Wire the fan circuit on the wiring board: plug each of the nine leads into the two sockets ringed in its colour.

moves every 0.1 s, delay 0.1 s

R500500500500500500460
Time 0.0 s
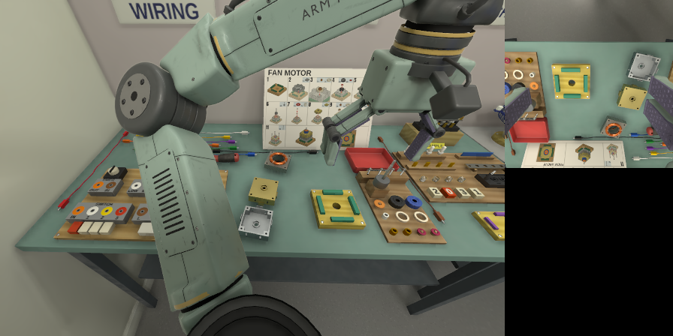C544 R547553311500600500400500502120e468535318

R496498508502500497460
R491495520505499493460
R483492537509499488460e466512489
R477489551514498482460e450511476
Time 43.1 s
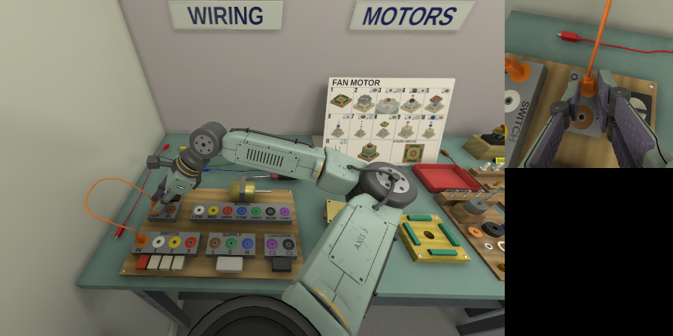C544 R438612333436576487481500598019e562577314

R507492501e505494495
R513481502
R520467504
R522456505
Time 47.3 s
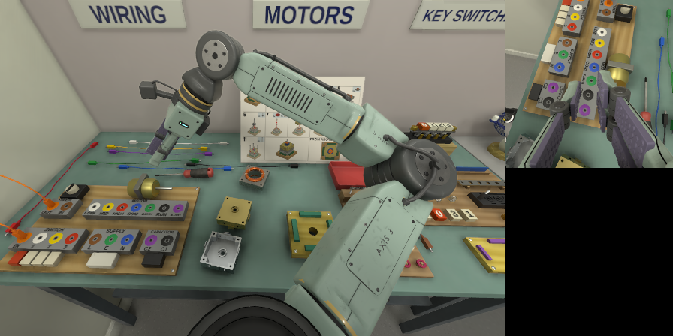C544 R449571335436576487481500598019e562560309

B499454500
B500453500
B500454500
B500453500
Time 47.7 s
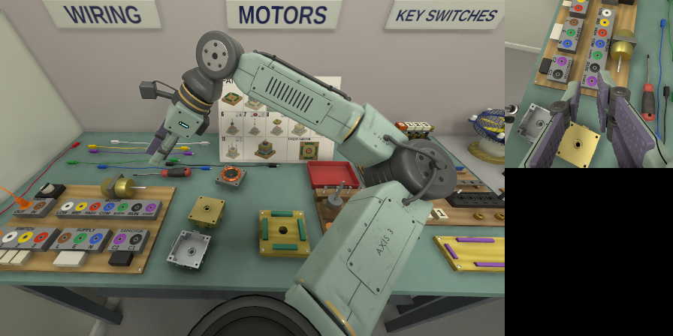C543 R448571335436576487481500598019e562560309

B499455500
B499457500
B499457500
B500458500
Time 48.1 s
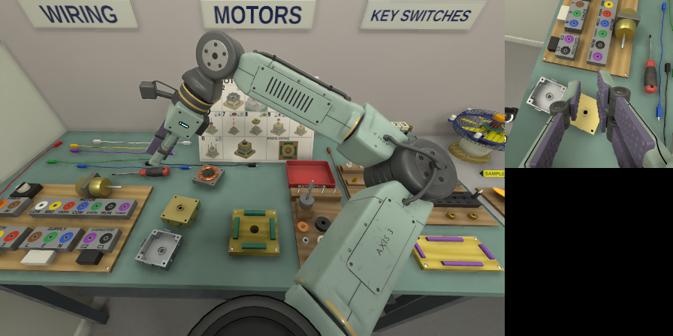C543 R449571335436576487481500598019e562560309

B500459499
B500461500
B500463500
B500465500
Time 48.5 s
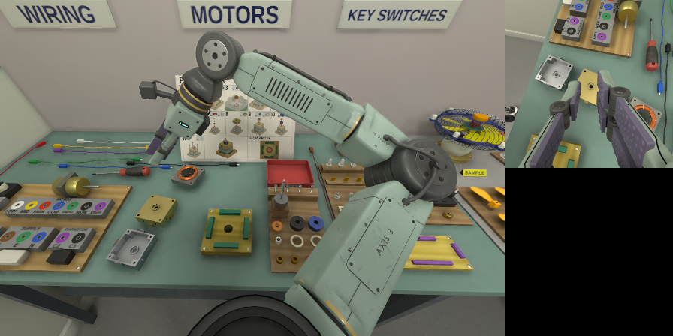C544 R448571335436576487481500598019e562560309

B499467500
B499471500
B500473500
B500474500
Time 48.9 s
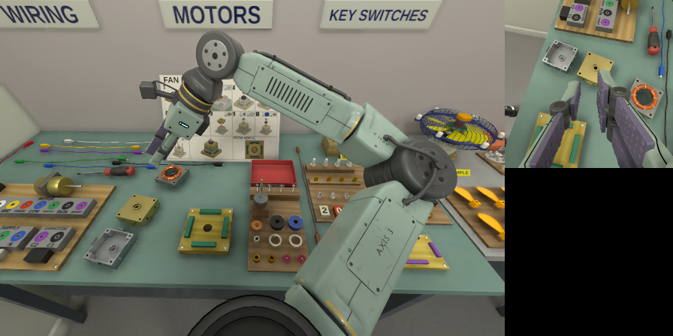C543 R449571335436576487481500598019e563560309

B500477500
B500479500
B500482500
B500485500
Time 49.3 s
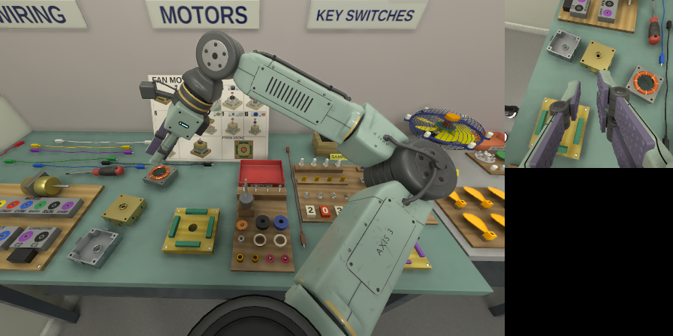C543 R448571335436576487481500598019e563560309

B499488500
B499491500
B500494500
hold
